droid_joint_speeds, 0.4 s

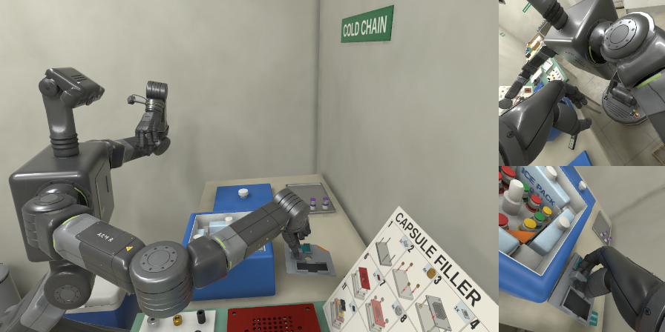R joints 88 48 -80 77 106 -61 -57, 602 -232 93, 21 -5 -98, 25 97 0, 11, tips 16 34 124, 23 60 125, 6 59 126, -10 40 60, -21 40 55. L joints 77 55 -18 127 144 -107 -23, 219 219 301, 0 0 -100, 44 90 0, 27, tips 15 -25 125, 23 -68 126, 6 -68 126, -10 -40 66, -22 -39 60. Torso joints 228. Base. Camera 337 -892 628, 21 91 -36, 97 -24 -6

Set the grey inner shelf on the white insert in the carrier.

[0.47, 0.13, -0.08, 0.50, -0.31, -0.09, 1.11, 1.00, 0.000, 0.000, 0.000, 0.000, 0.000, 0.000, 0.000, 0.000, 0.000, 0.000, 0.003, -0.004, -0.003, 0.002, -0.007, 0.01, 0.00, 0.00, 0.00, 0.01, 0.00, 0.01, 0.72, 0.000, 0.000, 0.000, 0.000, 0.000, 0.000, 0.000, 0.000, 0.000, 0.000, 0.000, 0.000, 0.000, 0.000, 0.000, -0.002, 0.000, 0.000, 0.000]
